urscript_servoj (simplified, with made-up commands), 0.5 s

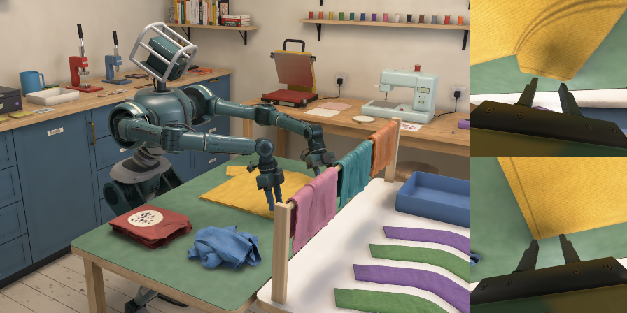R joints 95 18 -102 58 -90 72 -140, 649 -134 822, 26 1 -97, -1 100 0, 42. L joints 85 18 -84 44 86 -57 -6, 724 140 820, 46 -27 -85, 51 86 1, 42. Torso joints 254. Base. Camera 1361 -1491 1534, -51 79 -33, 84 55 0
right: servoj([1.6619, 0.3156, -1.7844, 1.0106, -1.5629, 1.2565, -2.4432])
right: rq_move(158)
left: servoj([1.4758, 0.3224, -1.4668, 0.7758, 1.5075, -0.9964, -0.1078])
left: rq_move(157)
set_torso([0.254])
set_base([0.000, 0.000, 0.0000])

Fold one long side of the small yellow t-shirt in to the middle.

right: servoj([1.6236, 0.3052, -1.7945, 0.9935, -1.5796, 1.2204, -2.4433])
left: servoj([1.4389, 0.2979, -1.4607, 0.7316, 1.4995, -0.9631, -0.1325])
